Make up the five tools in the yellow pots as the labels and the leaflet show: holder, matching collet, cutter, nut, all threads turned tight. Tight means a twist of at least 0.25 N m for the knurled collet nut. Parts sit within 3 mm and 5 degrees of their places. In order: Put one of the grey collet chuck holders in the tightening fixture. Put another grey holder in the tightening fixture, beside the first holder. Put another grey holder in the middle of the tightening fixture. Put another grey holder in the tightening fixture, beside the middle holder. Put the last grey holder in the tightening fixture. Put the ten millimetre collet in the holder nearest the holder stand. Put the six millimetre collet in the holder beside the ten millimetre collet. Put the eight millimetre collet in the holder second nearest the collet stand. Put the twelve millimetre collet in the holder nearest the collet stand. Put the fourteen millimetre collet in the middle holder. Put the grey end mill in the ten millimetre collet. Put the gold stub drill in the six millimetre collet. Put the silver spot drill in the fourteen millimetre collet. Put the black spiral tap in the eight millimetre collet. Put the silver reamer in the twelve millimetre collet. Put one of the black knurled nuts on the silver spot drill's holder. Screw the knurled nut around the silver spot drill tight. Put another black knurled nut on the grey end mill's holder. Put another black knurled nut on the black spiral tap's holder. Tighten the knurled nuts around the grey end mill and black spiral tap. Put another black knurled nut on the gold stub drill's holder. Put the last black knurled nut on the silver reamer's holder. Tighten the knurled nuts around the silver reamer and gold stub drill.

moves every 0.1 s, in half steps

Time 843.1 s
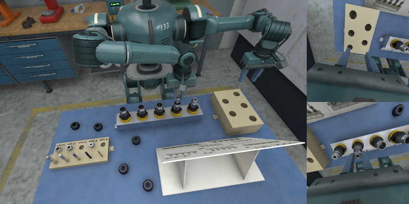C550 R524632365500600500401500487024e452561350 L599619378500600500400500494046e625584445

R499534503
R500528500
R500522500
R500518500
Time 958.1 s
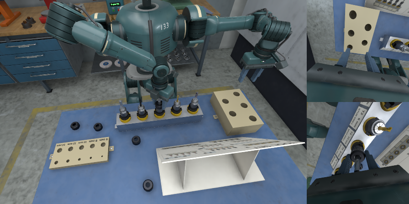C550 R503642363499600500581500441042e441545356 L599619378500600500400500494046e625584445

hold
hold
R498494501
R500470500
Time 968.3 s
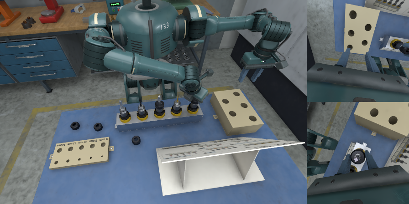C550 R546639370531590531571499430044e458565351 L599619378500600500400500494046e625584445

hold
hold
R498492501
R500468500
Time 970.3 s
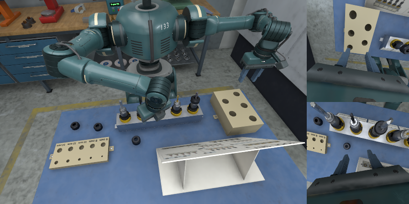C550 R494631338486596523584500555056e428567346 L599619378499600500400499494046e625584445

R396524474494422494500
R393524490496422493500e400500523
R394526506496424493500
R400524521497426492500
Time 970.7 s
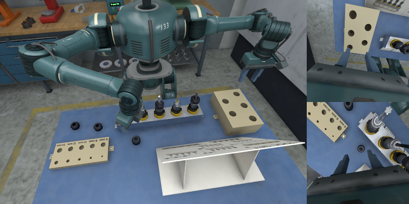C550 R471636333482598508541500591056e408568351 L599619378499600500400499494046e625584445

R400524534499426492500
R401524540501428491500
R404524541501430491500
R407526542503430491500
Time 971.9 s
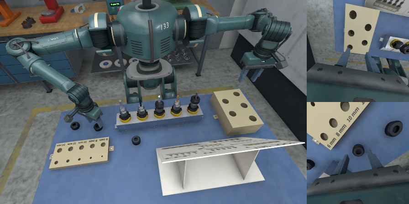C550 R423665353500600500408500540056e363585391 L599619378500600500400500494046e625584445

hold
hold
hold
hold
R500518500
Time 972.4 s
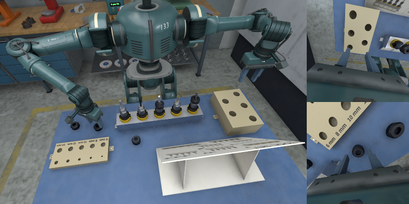C550 R423666353500600500408500538056e363585391 L599619378500600500400500494046e625584445

R499538503
R499542503
R500534500
R499518498
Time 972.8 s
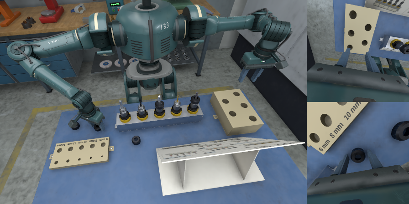C550 R423674353500600500408500538056e365586388 L599619378500600500400500494046e625584445

R500506500
hold
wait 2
R500500500500498500474 L500500500500500500510
hold
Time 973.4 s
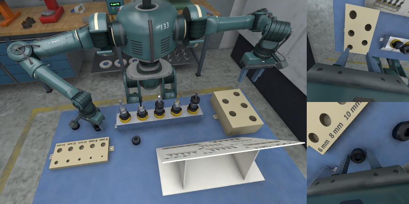C550 R423674353500600500407500538047e365587388 L599619378500600500400500494055e625584445

hold
hold
hold
hold
R500486500500496500500 L489502498500492500500
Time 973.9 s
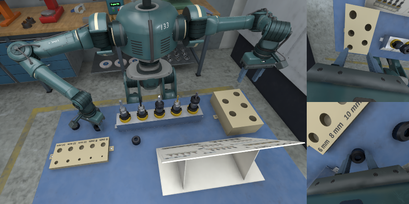C550 R423674353500600500407500538041e365587388 L599619378500600500400500494056e625584445

R500458500500486500500 L466506494500476500500
R500426500500474500500 L439510489500458500500
R500404500500464500500 L419512485500444500500
R502394499500456500500 L408514483500438500500
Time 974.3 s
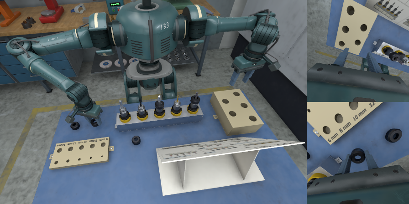C550 R423663353500600500403500524041e362584393 L589621376500600500404500472056e626583438

R500390500501454502500 L403516482500434500500
R505390503501452502500 L406516483500434500500
R515390501500448500500 L410516484498436501500
R535396503502444499500e514462472 L415516484498436501500e479484418
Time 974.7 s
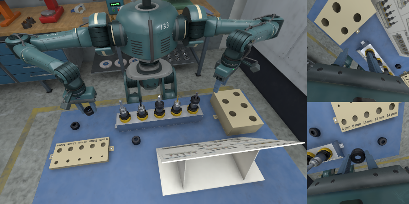C550 R424639353500600499401500489041e362581395 L569624373500600501428500431056e623581419

R557412506503442501500e525448449 L421516484498434501500
R578430507501440502500 L425516485498434501500
R598452509500442500500 L430518488501438502500
R608470512500446500500 L442518490501450502500
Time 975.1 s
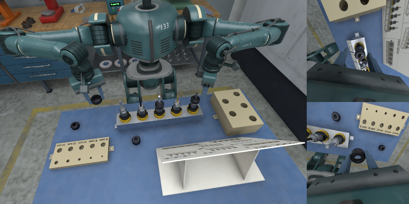C550 R440621355499600500417499444041e370570382 L550628369500600501473501404056e617578403

R612484513500450500500 L457520491498468501500
R609490512501454497500e586454424 L475516494498484501500
R607492510501454497500
R602498510499452498500 L498502501
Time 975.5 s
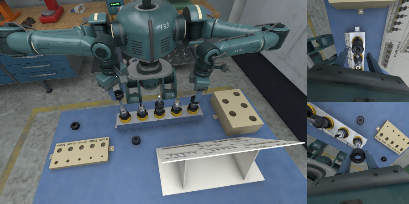C550 R463618358499600500443500418041e389560365 L544631368500600500488500401056e613578396

R601506510499448498500
R583514508500454500500
R557526506500468500500
R530524502499484498500
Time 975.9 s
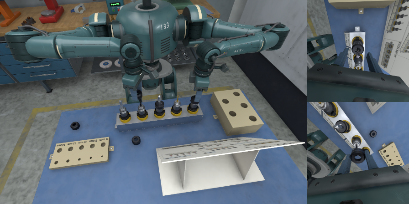C550 R481621360499600500472500404041e406560354 L544631368500600500488500401056e613579396

R508512499499494498500
R500502500e501496502
Re499494503
hold
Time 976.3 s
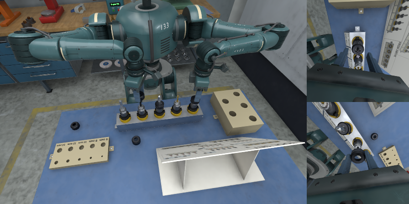C550 R482622360500600500475500403041e407560354 L544631368500600500488500401056e613579396

hold
hold
R500522500 L503520501
R500544500 L504540501
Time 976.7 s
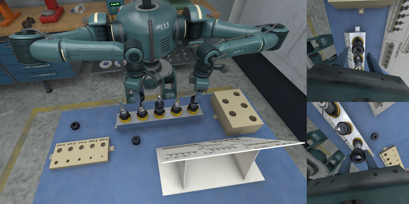C550 R482626360500600500475500403041e407560353 L544634368500600500488500401056e614579396

R500556500 L504546499
R499554498 L502538499
R499548498e504520492 L500522500
R500540500e504514494
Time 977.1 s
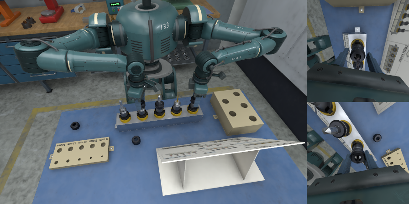C550 R482636360500600500475500403041e408566351 L545641368500600500488500401056e614583397

R500530500
R500524500
R500512500
hold
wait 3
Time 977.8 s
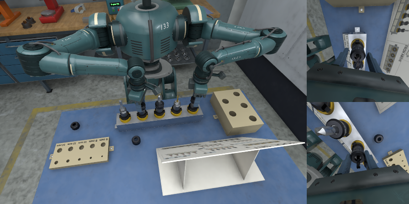C550 R482640360500600500475500403041e409568350 L545641368500600500488500401056e614583397

L500500500500500500474
hold
hold
hold
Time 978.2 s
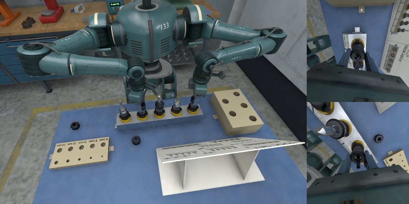C550 R482640360500600500475500403041e409568351 L544641368500600500488500401041e614583397

hold
hold
R499506498500524500500 L500500500500524500500
R499506498500566500500 L500500500500566500500
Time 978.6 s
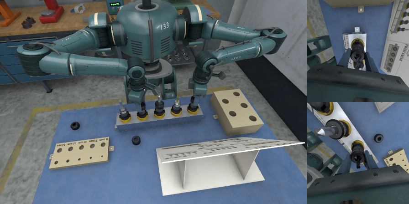C550 R482640360500600500469500405041e409568351 L544641368500600500481500402041e614583396

R499506498498596501500e504492501 L500500500500596500500e500496500
R500506500498606501500 L500500500502606499500
R500506500497610499500 L500500500502608499500
R500506500497610499500e504492501 L500500500502608499500
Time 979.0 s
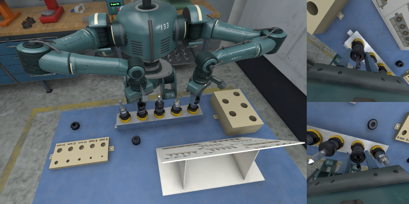C550 R482640360500600500413500451041e409567351 L544641368499600500420499441041e614583397

R502506499499610498500 L502500499502608499500
R502506499500608500500e504490501 L502500499502608499500e501496496
R502506499499610498500 L502500499501608497500
R502506499499610498500 L502500499501608497500
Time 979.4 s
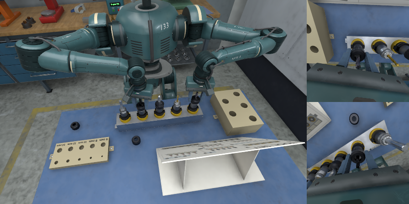C550 R482640360500600500404500529041e410565351 L544641368499600500401499516041e614583397

R502506499499608498500e503490501 L502500499501608497500
R502506499499608498500 L502500499501606497500
R502504499499608498500 L502500499501606497500e496494495
R502504499499610498500 L502500499501608497500
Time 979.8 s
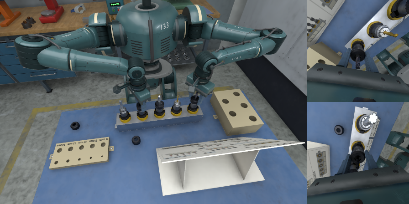C550 R482640360499600500454499589041e411562351 L544641368499600500443499582041e614583397

R504504499497610499500e505488503 L502500499499608498500
R504504499497608499500 L504500499499608498500
R504504499497610499500e505486503 L504500499499610498500e499496498
R501504497497610499500 L502500499499608498500
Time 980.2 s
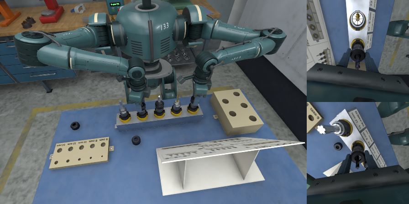C550 R482640360499600501531499595041e411560352 L544641369499600501519500598041e614583397

R501504497497610499500 L501500497499608498500
R501504497497610499500e510484505 L501500497499608498500
R503504497497610499500 L501500497499608498500
R503504497497608499500 L501500497500608500500e500496500
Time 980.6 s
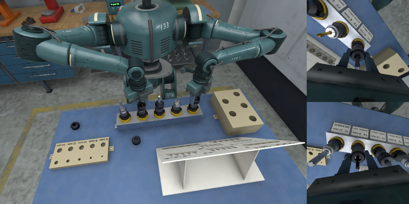C550 R482640360500600501590500543041e412557353 L544641369499600501584500554041e614584397

R501504497498608501500 L501500497500606500500
R501504497498608501500 L501500497499606498500
R501504497498610501500e512478504 L501500497499608498500
R501504497498610501500 L501500497500608500500
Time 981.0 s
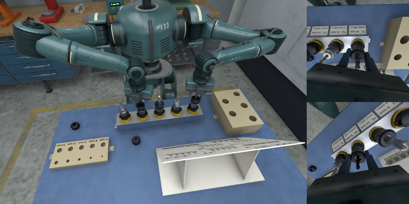C550 R482640360500600501594500466041e414554354 L544641369500600501598501478041e614584396

R501504497498610501500 L501500497500608500500
R501502497497610499500 L501500497500608500500e497496499
R501502497499586498500 L499500498500586500500
R501502497500542500500 L499500498500542500500
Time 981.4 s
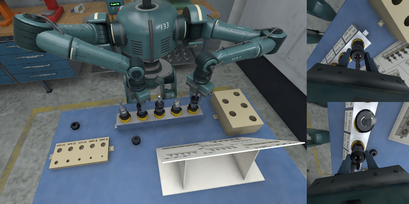C550 R482640360500600501547501412041e415550355 L545641369499600501558501419041e614583397

R501502497498512501500
hold
hold
R500500500500500500500
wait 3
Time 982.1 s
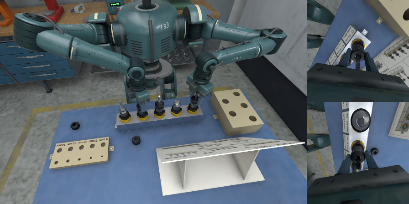C550 R482640360500600500543501410041e415550355 L545641369499600501554501416041e614583397

R500500500500500500510 L499500498498500501510
R500500500500500500509 L499500498498500501509
hold
hold
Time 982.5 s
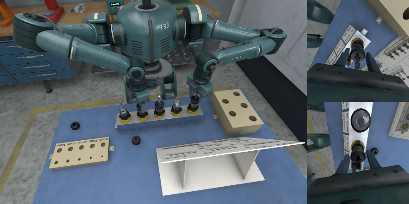C550 R482640360500600501543501410050e415550355 L544641368499600500554500416050e614583397

R500500500500484500500 L500500500500484500500
R499502498498442501500 L500500500500440500500
R499504498500406500500 L500502500500404500500
R500502500500392500500 L500502500500390500500
